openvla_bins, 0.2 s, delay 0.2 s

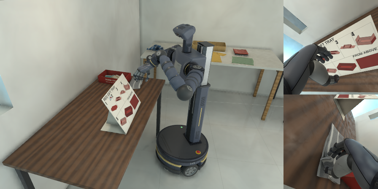R -2 -174 2088, -37 79 50, -27 42 -87, 32, tips 15 23 124, 21 70 126, 4 70 125, -13 70 122, -28 72 109. L -1 -106 1398, -12 86 49, 99 10 8, 52, tips 15 -13 124, 21 -80 125, 4 -80 125, -13 -80 122, -28 -82 110. Base. Camera 1703, -1 -87 -50

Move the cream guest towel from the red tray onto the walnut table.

127 118 123 131 128 127 115 128 126 128 128 130 128 128 131 128 128 131 128 128 131 128 128 128 128 128 128 128 138 128 128 128 128 128 128 128 128 128 128 128 128 128 128 128 128 128 128
